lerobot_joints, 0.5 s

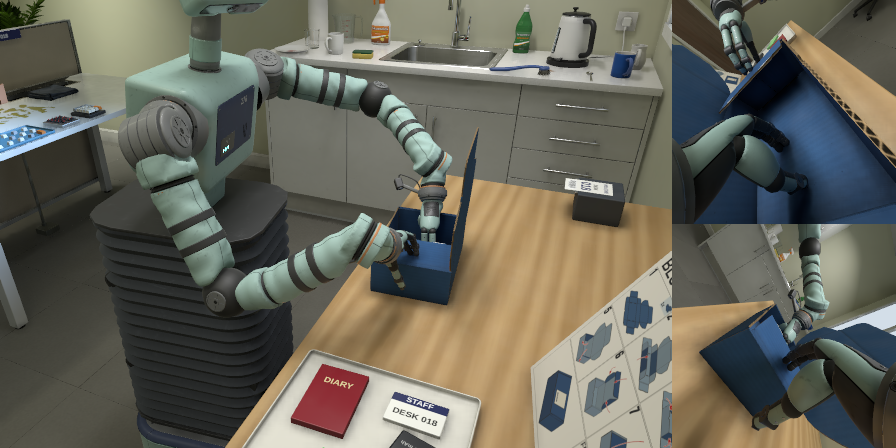R joints 31 15 7 103 98 -107 -34, 519 -145 84, 34 27 -90, 8 95 32, 72, tips 12 -4 105, 17 82 105, 3 79 105. L joints 76 42 -78 81 112 -48 -22, 539 43 15, 1 0 -100, -20 98 0, 44, tips 13 -11 105, 17 -67 105, 3 -68 105. Torso joints 208. Base. Camera 615 -1030 658, -23 85 -48, 97 26 -1
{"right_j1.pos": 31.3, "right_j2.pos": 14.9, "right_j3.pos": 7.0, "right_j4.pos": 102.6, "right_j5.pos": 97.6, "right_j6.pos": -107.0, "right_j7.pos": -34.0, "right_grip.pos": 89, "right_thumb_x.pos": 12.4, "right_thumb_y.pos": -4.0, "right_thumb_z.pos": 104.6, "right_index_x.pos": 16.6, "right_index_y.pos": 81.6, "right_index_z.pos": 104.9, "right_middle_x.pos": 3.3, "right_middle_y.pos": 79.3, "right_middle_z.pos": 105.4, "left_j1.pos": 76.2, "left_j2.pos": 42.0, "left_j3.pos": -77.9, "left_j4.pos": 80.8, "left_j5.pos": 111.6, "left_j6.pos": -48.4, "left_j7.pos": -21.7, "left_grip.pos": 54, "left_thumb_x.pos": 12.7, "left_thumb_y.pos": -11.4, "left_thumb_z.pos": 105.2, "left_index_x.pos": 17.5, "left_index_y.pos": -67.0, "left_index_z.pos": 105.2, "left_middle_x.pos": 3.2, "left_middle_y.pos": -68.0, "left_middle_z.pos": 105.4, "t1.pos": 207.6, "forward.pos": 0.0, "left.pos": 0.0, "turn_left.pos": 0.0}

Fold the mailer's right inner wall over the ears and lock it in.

{"right_j1.pos": 31.8, "right_j2.pos": 12.3, "right_j3.pos": 3.4, "right_j4.pos": 103.0, "right_j5.pos": 89.7, "right_j6.pos": -106.2, "right_j7.pos": -32.1, "right_grip.pos": 65, "right_thumb_x.pos": 12.5, "right_thumb_y.pos": 9.6, "right_thumb_z.pos": 105.5, "right_index_x.pos": 17.9, "right_index_y.pos": 71.3, "right_index_z.pos": 106.2, "right_middle_x.pos": 3.2, "right_middle_y.pos": 72.7, "right_middle_z.pos": 105.1, "left_j1.pos": 75.6, "left_j2.pos": 41.7, "left_j3.pos": -77.7, "left_j4.pos": 80.2, "left_j5.pos": 111.8, "left_j6.pos": -48.3, "left_j7.pos": -22.7, "left_grip.pos": 55, "left_thumb_x.pos": 10.7, "left_thumb_y.pos": -11.4, "left_thumb_z.pos": 104.2, "left_index_x.pos": 17.5, "left_index_y.pos": -66.8, "left_index_z.pos": 105.2, "left_middle_x.pos": 3.4, "left_middle_y.pos": -69.7, "left_middle_z.pos": 106.1, "t1.pos": 206.9, "forward.pos": 0.2, "left.pos": 0.0, "turn_left.pos": 0.0}
